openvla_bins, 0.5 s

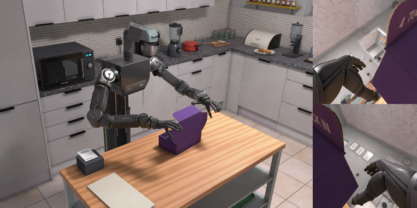R 112 164 1785, 69 72 -1, 59 -58 -56, 72, tips 12 -3 104, 18 82 105, 3 81 106, -10 82 103, -23 82 89. L 366 63 2009, 28 89 -37, -24 44 87, 72, tips 13 3 104, 18 -81 106, 3 -82 105, -11 -82 102, -23 -82 89. Base. Camera 1107, 1 -91 -42

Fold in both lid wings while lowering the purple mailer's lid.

120 120 148 128 128 128 227 128 128 128 128 128 128 128 128 128 128 128 128 128 128 128 107 125 137 128 127 128 228 128 128 128 128 128 128 128 128 128 128 128 128 128 128 128 128 128 128
